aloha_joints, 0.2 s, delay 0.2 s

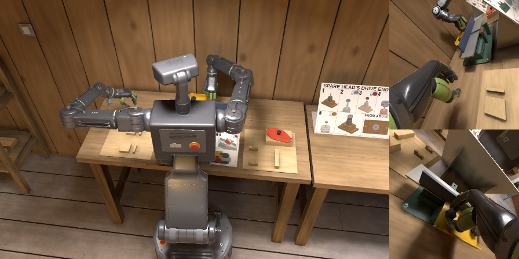R joints 90 15 -102 54 123 -106 -136, 490 -121 146, 1 2 -100, -100 9 -1, 25, tips 15 26 124, 24 67 125, 6 65 126, -10 42 56, -22 42 51. L joints 74 91 -87 104 137 -48 -71, 402 352 168, 13 -23 -97, -48 84 -26, 24, tips 15 -27 124, 21 -66 126, 5 -66 125, -13 -67 121, -27 -68 110. Torso joints 467. Base. Camera -1079 -141 1501, 69 6 -72, 5 -100 -3
[1.283, 1.587, -1.510, 1.818, 2.391, -0.845, -1.246, 0.25, 0.015, -0.027, 0.124, 0.021, -0.066, 0.126, 0.005, -0.066, 0.125, -0.013, -0.067, 0.121, -0.027, -0.068, 0.110, 1.566, 0.267, -1.785, 0.947, 2.142, -1.842, -2.372, 0.26, 0.015, 0.026, 0.124, 0.024, 0.067, 0.125, 0.006, 0.065, 0.126, -0.010, 0.042, 0.056, -0.022, 0.042, 0.051, 0.467, 0.000, 0.000, 0.000]

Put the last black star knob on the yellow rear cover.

[1.286, 1.587, -1.508, 1.819, 2.389, -0.848, -1.241, 0.25, 0.015, -0.027, 0.124, 0.021, -0.066, 0.126, 0.004, -0.066, 0.125, -0.013, -0.066, 0.121, -0.027, -0.069, 0.110, 1.569, 0.428, -1.766, 1.104, 2.253, -1.576, -1.916, 0.11, 0.017, 0.044, 0.120, 0.022, 0.057, 0.123, 0.005, 0.056, 0.121, -0.011, 0.042, 0.056, -0.021, 0.042, 0.051, 0.465, 0.000, 0.000, 0.000]
